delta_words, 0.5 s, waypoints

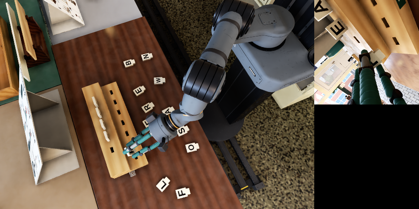R -98 873 155, -75 53 -38, 44 84 30, 42. Base. Camera 1013, 1 93 37, 100 -1 0

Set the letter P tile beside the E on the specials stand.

R left 56 up 15 away 3 tipnear 11 cw 4 tipleft 19 close 6 B500499500
